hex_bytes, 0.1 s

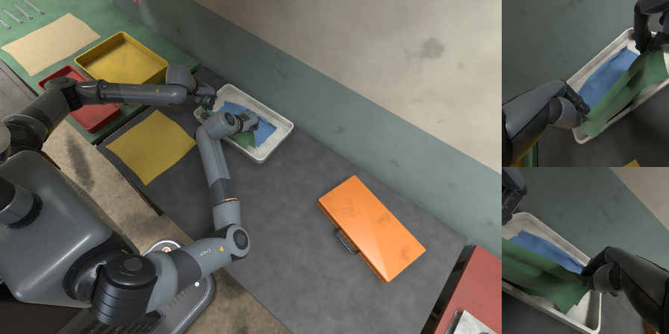R -13 870 633, 9 99 10, 66 -14 74, 0, tips 14 54 121, 25 63 126, 6 70 122, -14 43 56. L -169 872 734, -10 99 -12, -66 -16 -74, 0, tips 9 -53 120, 24 -52 125, 6 -71 122, -14 -43 56. Base. Camera 977, 0 88 48, 100 0 0

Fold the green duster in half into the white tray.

8007CA7F2800800800FFF80080080080080080080080080080080080080885080D800800800FFF800800800800800800800800800800800800800800800
